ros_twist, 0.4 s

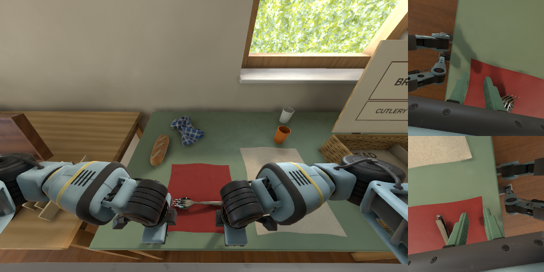R 289 -75 28, -1 0 -100, -100 0 1, 30. L 293 121 23, 0 0 -100, 100 1 0, 30. Base. Head 0 45. Camera 188 0 531, 71 0 -70, 0 -100 0

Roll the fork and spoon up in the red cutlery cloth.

right_twist: {linear: {x: 0.003, y: -0.001, z: -0.013}, angular: {x: 0.00, y: 0.00, z: 0.00}}
right_gripper: {position: 0.030}
left_twist: {linear: {x: 0.003, y: 0.002, z: -0.011}, angular: {x: 0.00, y: 0.00, z: 0.00}}
left_gripper: {position: 0.030}
cmd_vel: {linear: {x: 0.000, y: 0.000}, angular: {z: 0.000}}
head: {pan: 0.00, tilt: 0.00}
